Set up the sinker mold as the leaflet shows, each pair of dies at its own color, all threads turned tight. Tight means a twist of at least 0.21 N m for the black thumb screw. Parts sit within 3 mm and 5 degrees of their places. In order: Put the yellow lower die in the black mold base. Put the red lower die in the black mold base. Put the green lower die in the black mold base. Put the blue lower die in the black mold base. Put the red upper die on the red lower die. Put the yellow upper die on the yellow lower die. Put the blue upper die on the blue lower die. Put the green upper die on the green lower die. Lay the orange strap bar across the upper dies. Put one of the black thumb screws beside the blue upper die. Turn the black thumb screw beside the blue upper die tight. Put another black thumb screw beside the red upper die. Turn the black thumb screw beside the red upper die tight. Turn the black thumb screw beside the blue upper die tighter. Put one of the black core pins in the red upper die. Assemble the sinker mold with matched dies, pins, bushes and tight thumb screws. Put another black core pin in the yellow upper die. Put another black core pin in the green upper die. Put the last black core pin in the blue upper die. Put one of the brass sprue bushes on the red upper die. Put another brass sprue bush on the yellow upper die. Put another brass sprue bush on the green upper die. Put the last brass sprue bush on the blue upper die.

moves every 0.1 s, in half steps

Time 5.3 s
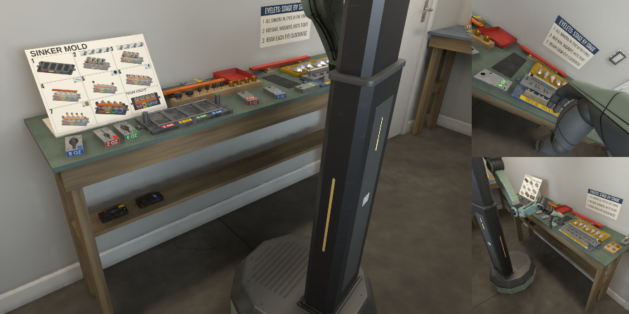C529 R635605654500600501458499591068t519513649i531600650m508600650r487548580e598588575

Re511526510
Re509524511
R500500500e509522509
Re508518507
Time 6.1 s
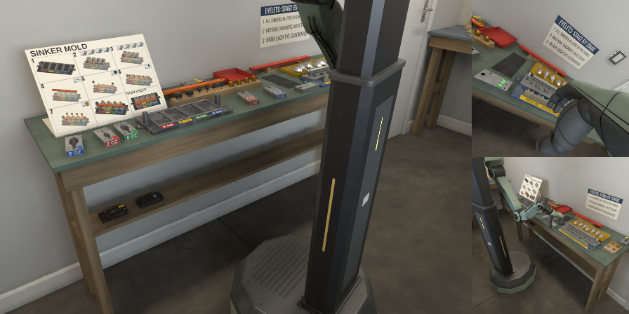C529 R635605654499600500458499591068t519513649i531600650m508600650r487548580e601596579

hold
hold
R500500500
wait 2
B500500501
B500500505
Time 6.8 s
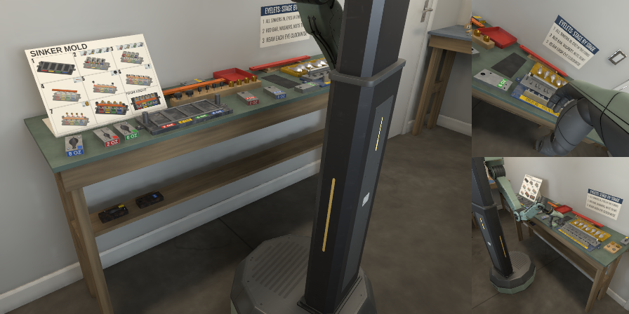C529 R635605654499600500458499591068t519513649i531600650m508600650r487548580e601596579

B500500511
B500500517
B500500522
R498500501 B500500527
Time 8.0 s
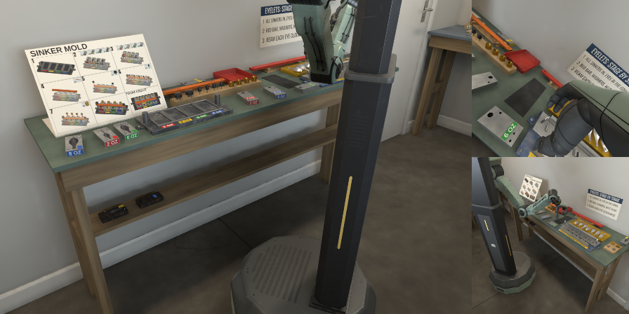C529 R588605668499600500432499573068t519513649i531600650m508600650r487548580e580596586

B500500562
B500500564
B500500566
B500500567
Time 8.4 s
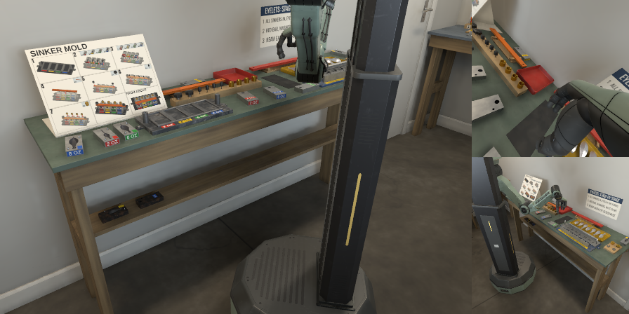C529 R562605669499600500420499560068t519513649i531600650m508600650r487548580e567596587

B500500567
B500500568
B500500568
B500500568
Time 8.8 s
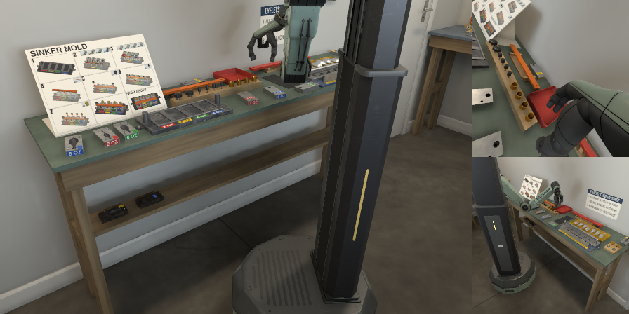C529 R527605664499600500408500539068t519513649i531600650m508600650r487548580e553596586

B500500567
B500500565
B500500563
B500500561
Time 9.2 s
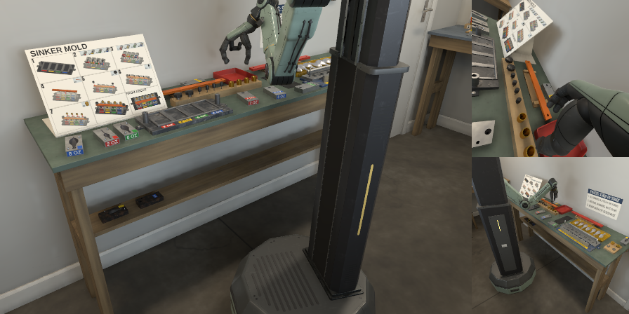C529 R502605654499600500402500522068t519513649i531600650m508600650r487548580e540596581

B500500559
B500500555
B500500552
B500500548
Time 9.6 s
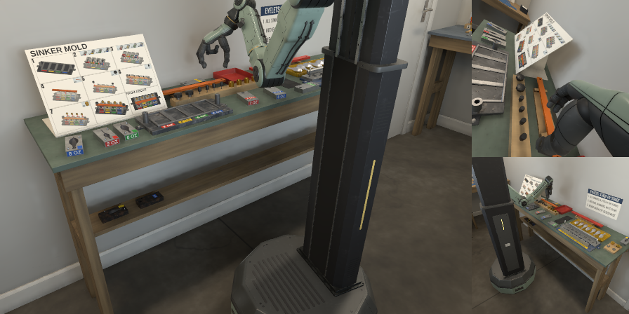C529 R477605638500600500400500502068t519513649i531600650m508600650r487548580e529596575

B500500544
B500500540
B500500536
B500500530
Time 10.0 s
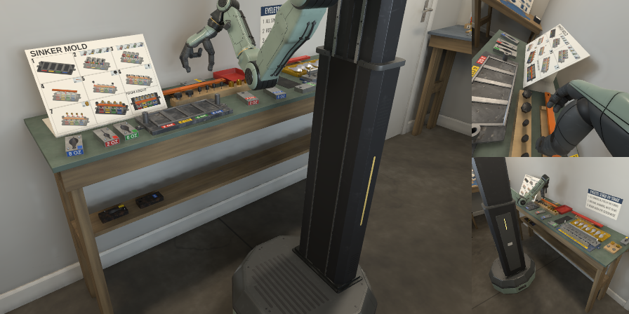C529 R462605626500600500401500490068t519513649i531600650m508600650r487548580e523596570

B500500525
R501500502 B500500520
B500500515
B500500509
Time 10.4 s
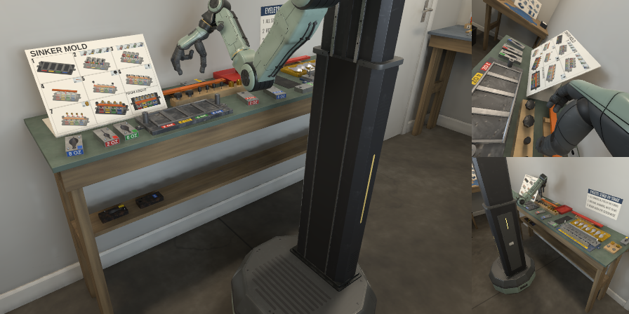C529 R456605619500600500401499483068t519513649i531600650m508600650r487548580e520596567

R503500501
B498500501
B495500500
B491500500
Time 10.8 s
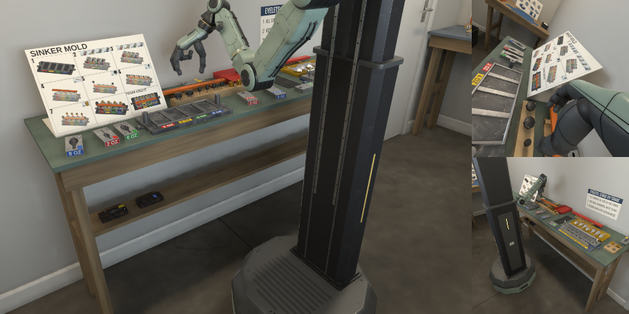C529 R456606619500600500402500482068t519513649i531600650m508600650r487548580e520596567

B488500499
B484500499
R500498500 B480500500
B476500500
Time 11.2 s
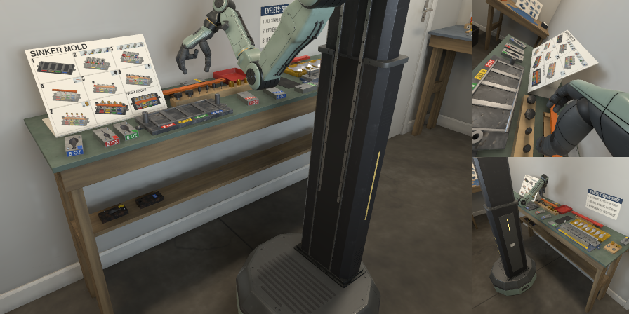C529 R462605623500600500402500482068t519513649i531600650m508600650r487548580e526596571

B473500500
B470500500
B466500500
B463500500
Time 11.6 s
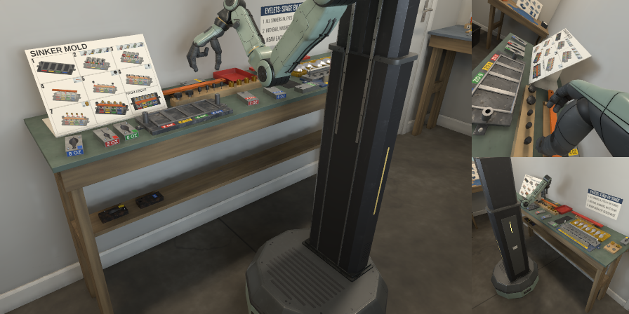C529 R472605631500600500402500482068t519513649i531600650m508600650r487548580e537596579

B460500500
B458500500
B455500501
B452500501
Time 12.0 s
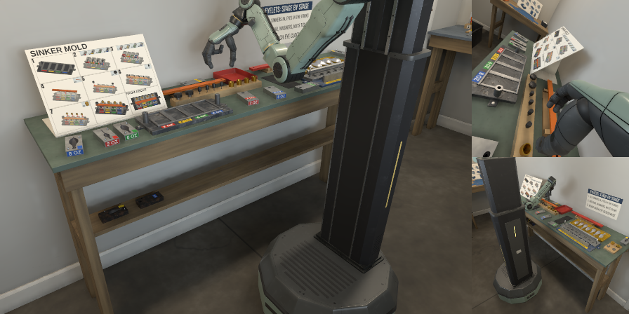C529 R488605642500600500402499482068t519513649i531600650m508600650r487548580e552596590

B449500500
B447500500
B445500500
B443500500
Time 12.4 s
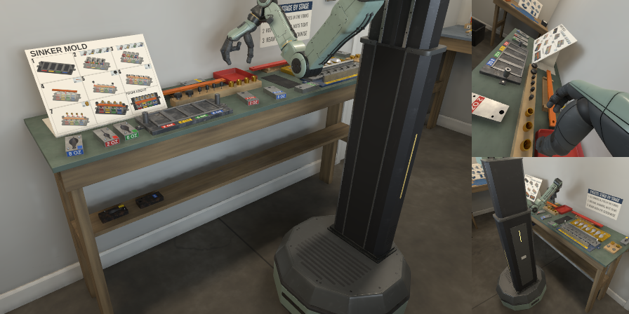C529 R507605656499600500402499482068t519513649i531600650m508600650r487548580e571596604

B441500500
B439500500
B437500500
B437500500
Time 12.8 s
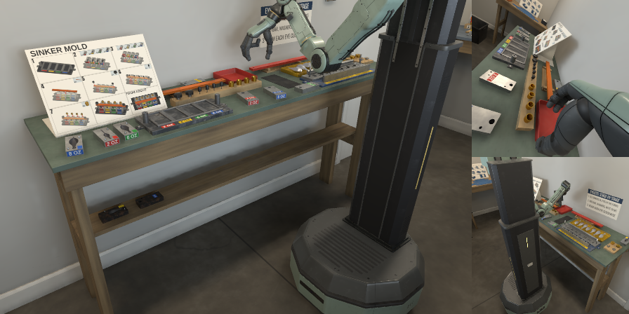C529 R529605672499600500402499482068t519513649i531600650m508600650r487548580e593596620

B436500500
B435500500
B434500501
B434500501
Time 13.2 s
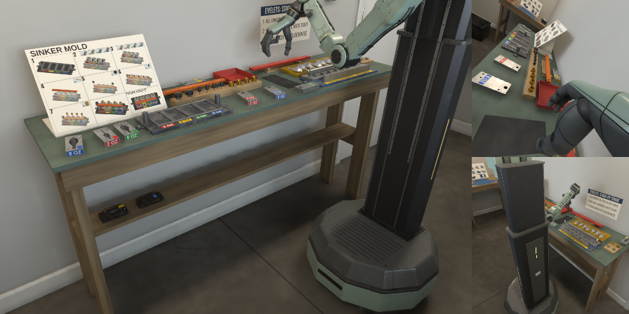C529 R552605689500600500402499482068t519513649i531600650m508600650r487548580e617596638

B434500500
B434500500
B434500500
B435500500
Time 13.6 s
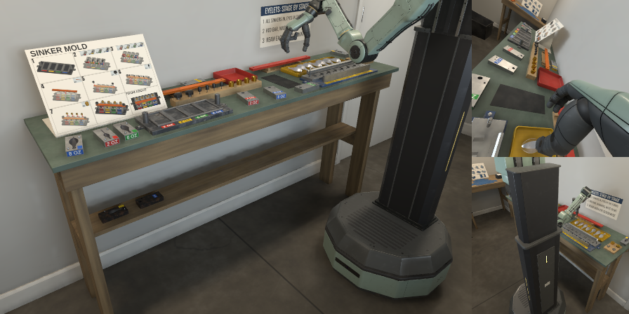C529 R573605704499600500402499482068t519513649i531600650m508600650r487548580e641596655

B436500500
B436500500
B437500500
B439500500
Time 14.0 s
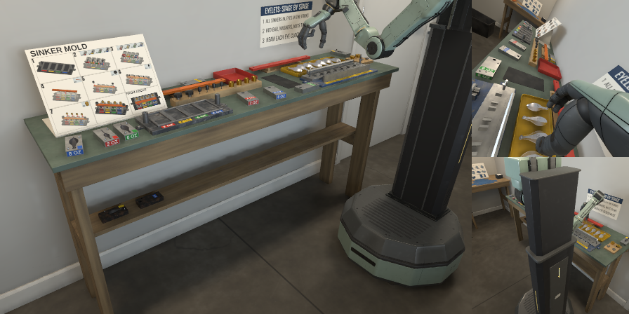C529 R600605723499600499402499482068t519513649i531600650m508600650r487548580e664596672

B440500500
B442500500
B444500501
B446500501
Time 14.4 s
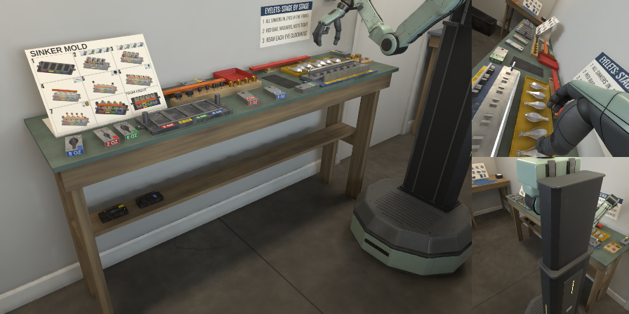C529 R621605739499600499402499482068t519513649i531600650m508600650r487548580e685596687

B448500500
B450500500
B453500500
B456500500
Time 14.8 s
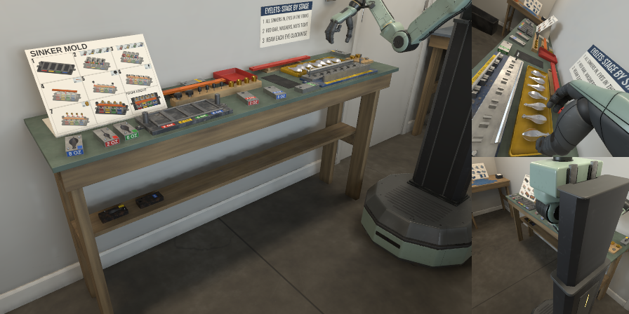C529 R639605752499600499402499482068t519513649i531600650m508600650r487548580e703596701

B459500500
B462500500
B465500500
B469500500
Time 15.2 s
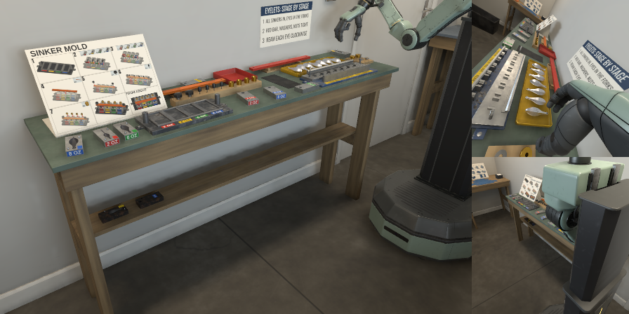C529 R651605761499600499402499482068t519513649i531600650m508600650r487548580e717596711

B472500500
B475500500
B479500500
B482500500
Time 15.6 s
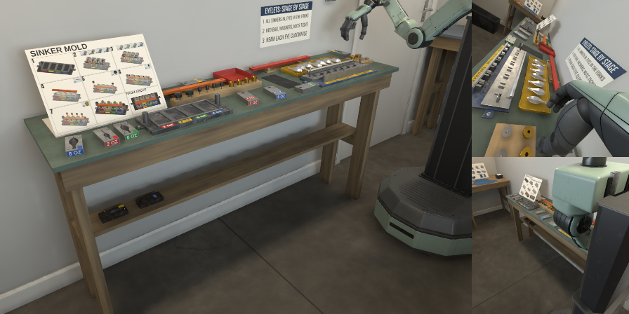C529 R662605769499600499402499482068t519513649i531600650m508600650r487548580e726596717

B486500500
B490500500
B493500500
hold
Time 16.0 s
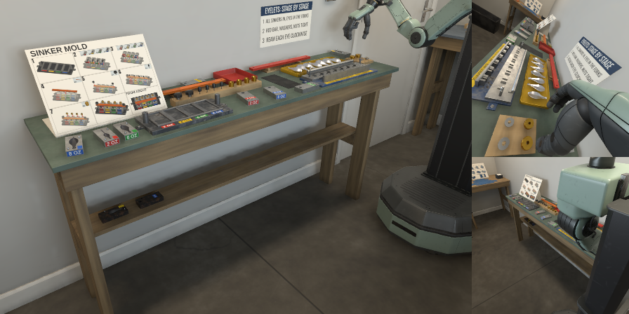C529 R666605772499600499402499482068t519513649i531600650m508600650r487548580e730596720

B500500494
B501500482
R500500500 B500500467
R503500503 B500500456
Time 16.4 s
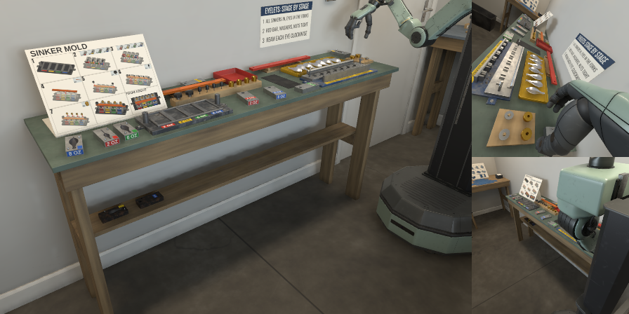C529 R671605777500600500401500487068t519513649i531600650m508600650r487548580e733596723

B500500449
B500500448
B500500452
B500500460
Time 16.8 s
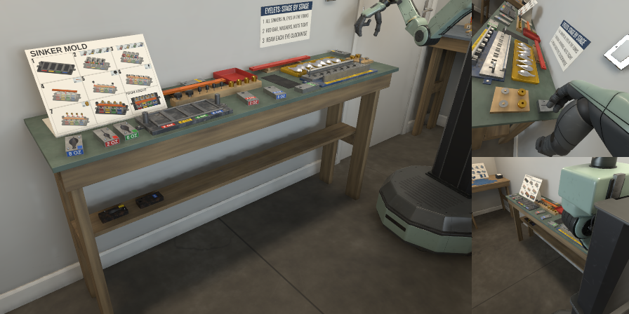C529 R687605792499600500400499501068t519513649i531600650m508600650r487548580e741596730

B500500472
B500500486
R497500497
R497500497
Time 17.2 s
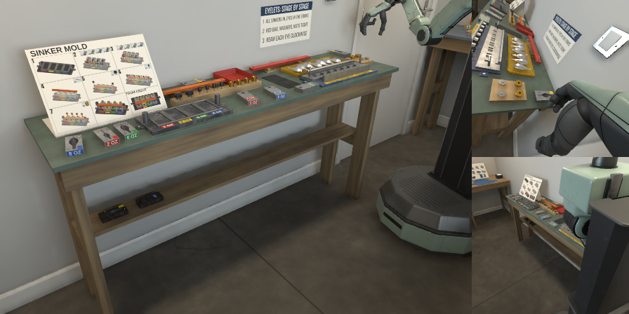C529 R695605798499600499400499508068t519513649i531600650m508600650r487548580e744596732

hold
hold
R480500480500494500500
R455500459500490500500
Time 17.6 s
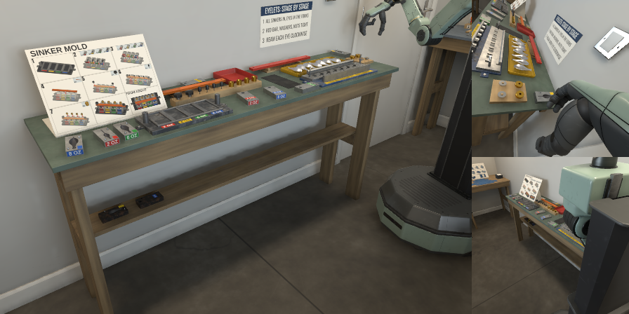C529 R693605796499600500400499506068t519513649i531600650m508600650r487548580e743597731

R436500441500486500500
R425500431500482500500
R421502426500480500500
R421502426498480501500
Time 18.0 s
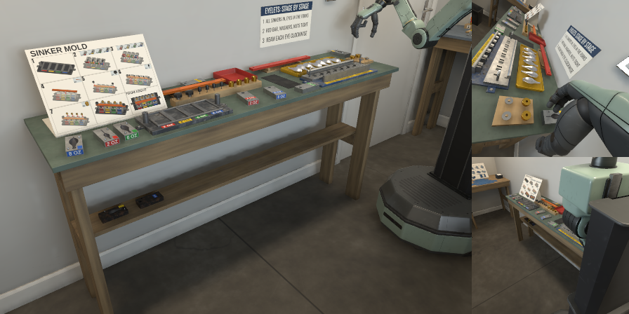C529 R677606781500600500400500493068t519513649i531600650m508600650r487548580e735599725

R419500427498480501500
R419500427500480500500
R421502426501480502500
R421502426499480503500
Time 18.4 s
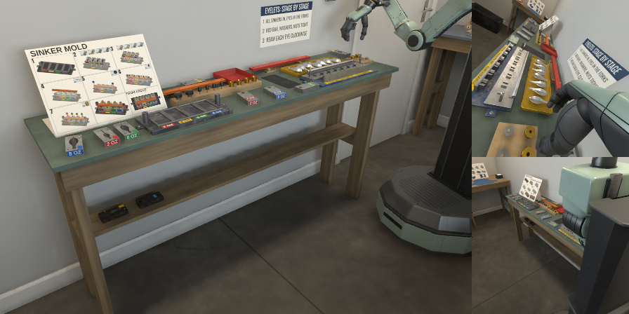C529 R659606765500600500402500478068t519513649i531600650m508600650r487548580e726600719

R421500426498480501500
R422500430498480501500
R434500440499484503500
R448500453499488503500
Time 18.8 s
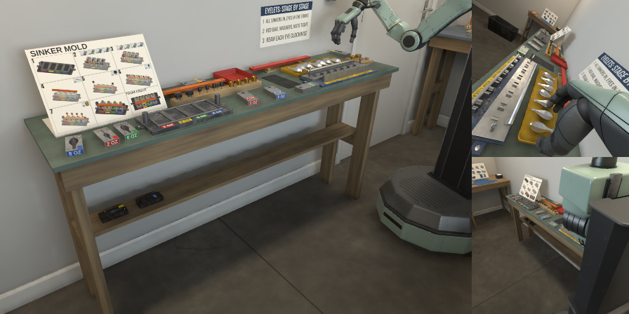C529 R644606751500600499406500465068t519513649i531600650m508600650r487548580e717598714

R466500469499492503500
R481500482500494500500
R491500491
hold
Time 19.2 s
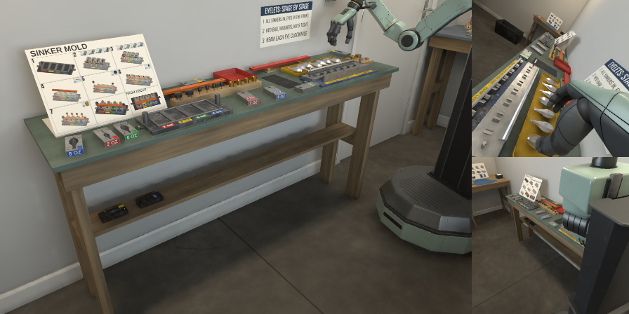C529 R637606745500600499409500459068t519513649i531600650m508600650r487548580e714598712

hold
hold
hold
B500500499
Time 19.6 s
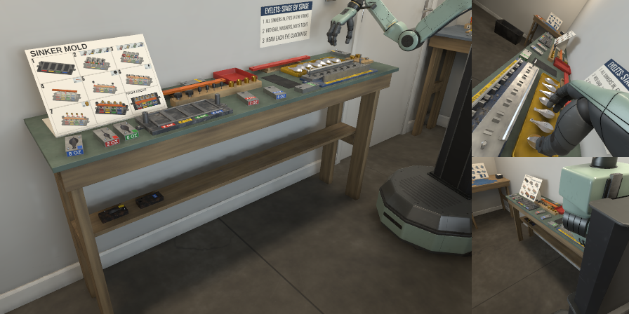C529 R637606745500600499409499460068t519513649i531600650m508600650r487548580e714598712

B500500492
B500500478
R501500502 B500500464
R502500504 B500500454
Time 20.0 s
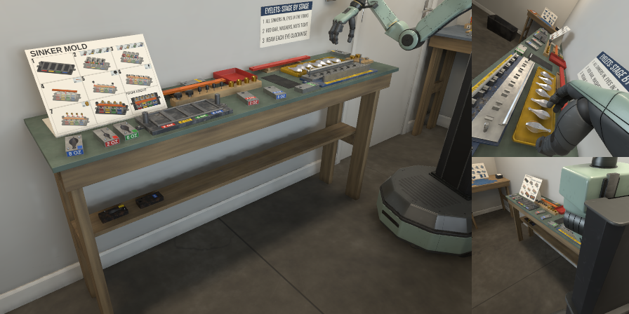C529 R642606753500600500406500465068t519513649i531600650m508600650r487548580e716598716

B500500449
B500500448
B500500452
B500500460
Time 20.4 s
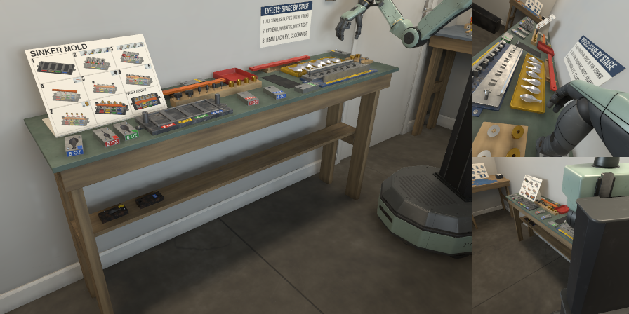C529 R658606776499600499402499482068t519513649i531600650m508600650r487548580e724598726

B500500473
B500500488
R498500496
hold
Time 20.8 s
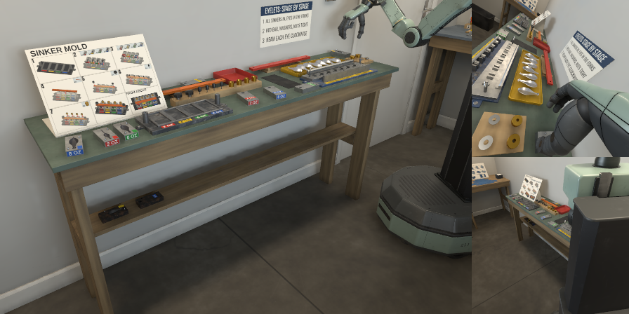C529 R661606780499600499401499485068t519513649i531600650m508600650r487548580e726598728

hold
hold
R498510510500490500500
R492524521500480500500
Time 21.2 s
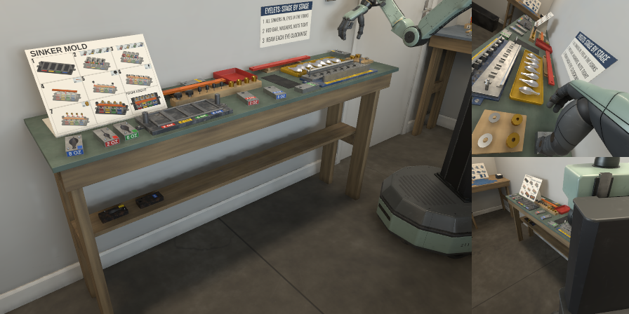C529 R661608781500600499402499480068t519513649i531600650m508600650r487548580e726597729

R488534532500472500500
R488538536501466502500
R487540539501464502500
R488540536501464502500
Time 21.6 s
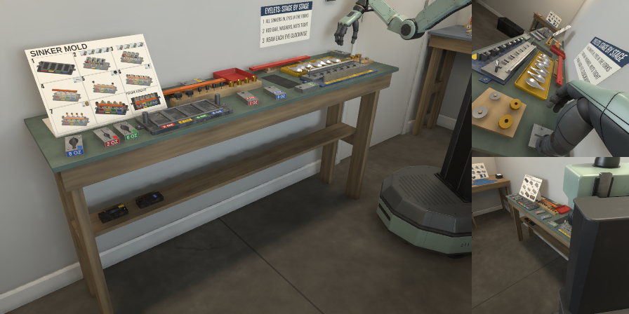C529 R658616788499600499409499458068t519513649i531600650m508600650r487548580e723590736

R490534531501470502500
R492526526501476502500
R493518519502484499500
R496510511502490499500
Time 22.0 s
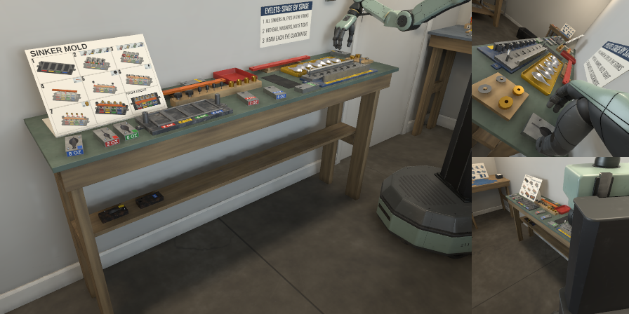C529 R656623794499600499419499441068t519513649i531600650m508600650r487548580e720581743

R497504503
hold
hold
R499510507
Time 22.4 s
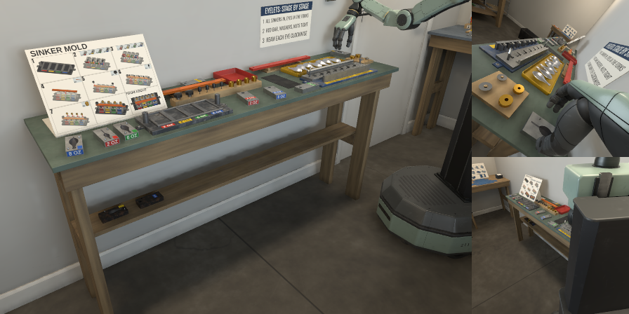C529 R656623795499600499420499440068t519513649i531600650m508600650r487548580e719579744

R496518515500498500500
R494524520
R496528520
R498530510
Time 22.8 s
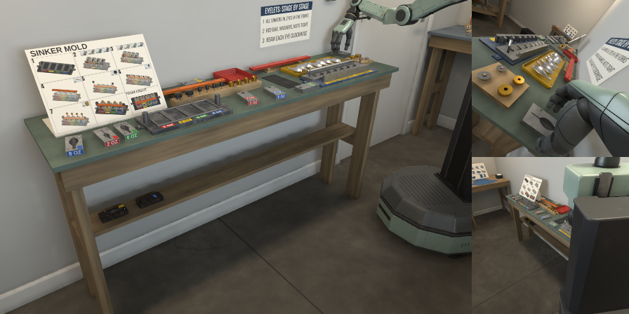C529 R655629799499600499421498439068t519513649i531600650m508600650r487548580e718575747

R499528503
R500522500
R500514500
hold
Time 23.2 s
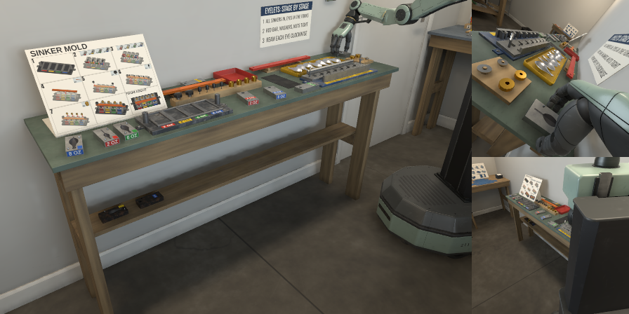C529 R654633799499600499421499439068t519513649i531600650m508600650r487548580e718574747

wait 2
Rt500501500i500498500m500498500
Rt500505500i500495500m500494500
Rt500508500i500492500m500491500
R500500500t500511500i500490500m500489500
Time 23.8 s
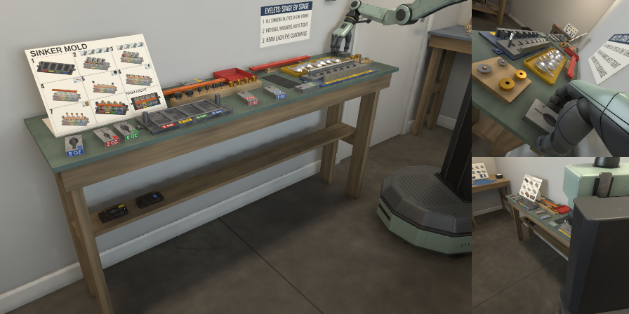C529 R654633799499600499421499439062t520515649i531596650m508596650r487548580e718574747

Rt500511500i500489500m500489500
Rt500510500i500489500m500497500
Rt500499500i500499500m500499499
Rt501512497i499495498m500493497r500500498
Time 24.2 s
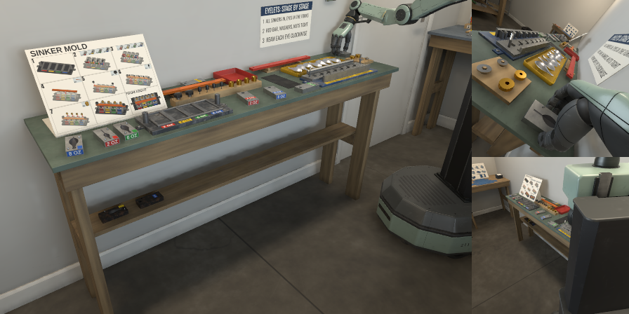C529 R654633799499600499421499439047t519522649i531588651m508589651r487548580e718574747

Rt502526494i498489497m500486496r500500496
Rt503536490i498483496m500483495
Rt503534490r500500496
Rt503536489i498482496m499482494r500500497
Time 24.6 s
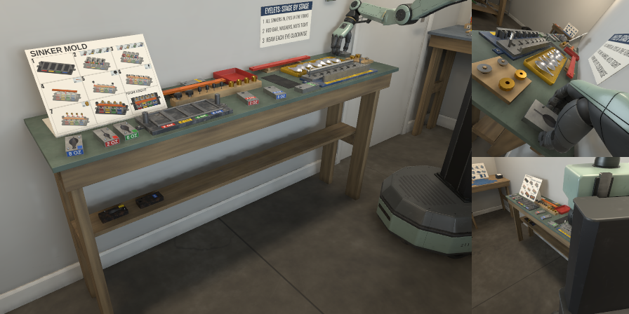C529 R655633799499600499421499439044t520524649i531587650m508587650r487548576e718574747

Rr500500497
Rm499481494r500501497
hold
R500496500r500501497
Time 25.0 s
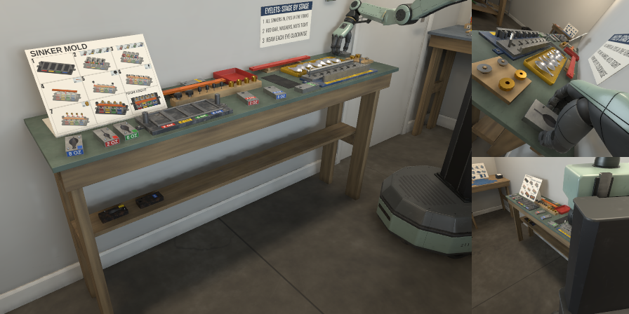C529 R655633799499600499421499439044t520524648i530587650m508587650r487549572e718574747

R502476499
R506456499500504500500i498481496r500501497
R522452501500516500500
R538460501500524500500
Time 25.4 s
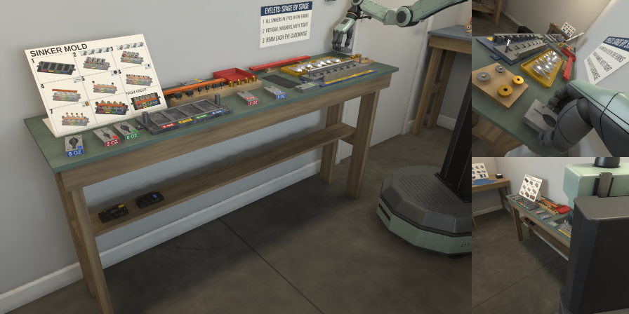C529 R657626799499600499417499444044t520524649i530587650m508587650r487550568e720578746

R547466501500528500500r500502499
R554474502500536500500
R564486502500542500500
R571490501500546500500
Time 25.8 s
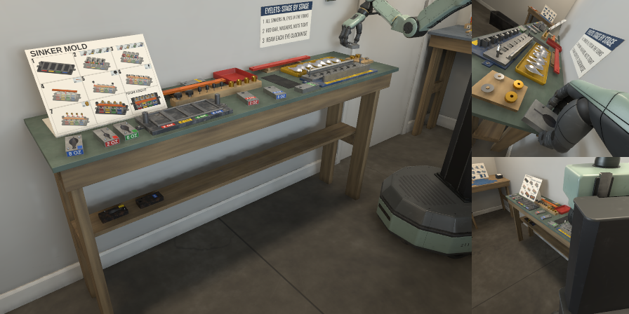C529 R669621800499600500405499468044t520524649i530587650m508587650r487552567e730590739

R578488502500552500500
R582488503500554500500
R584488502500554500500
R582488503499554498500
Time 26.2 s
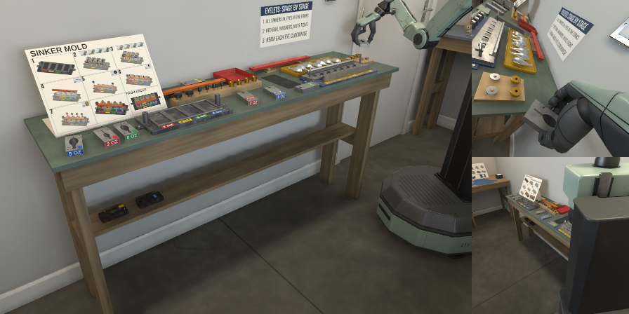C529 R687619800498600501400498509044t520524649i530587650m508587650r487552567e741602729

R582488503499554498500
R582488503499554498500
R582488503499554498500
R582488503500554500500
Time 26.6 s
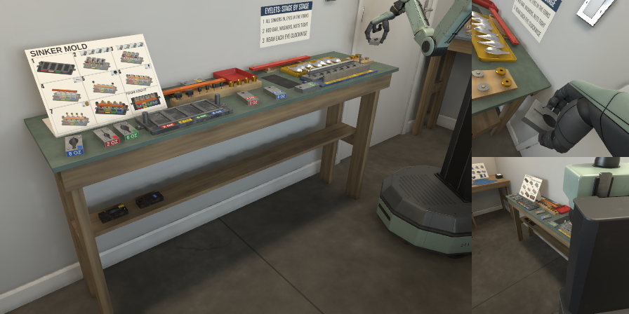C529 R705616801498600501413498550044t520524649i530587650m508587650r487552567e749608720

R582488503500556500500
R582490503499556498500
R582490503499554498500
R583488504501554497500
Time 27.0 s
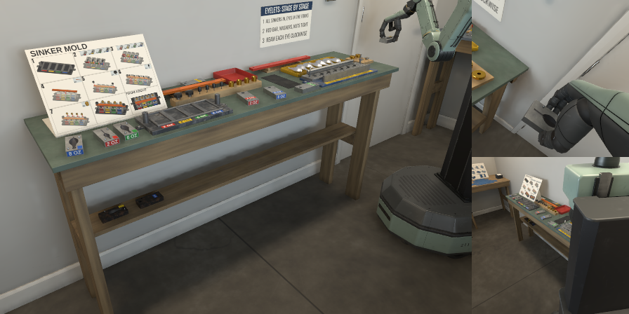C529 R724614801498600501442498582044t520524649i530587650m508587650r487552567e754613713

R583488504500554496500
R582488503498554496500
R583488504499554498500
R583488504499554498500
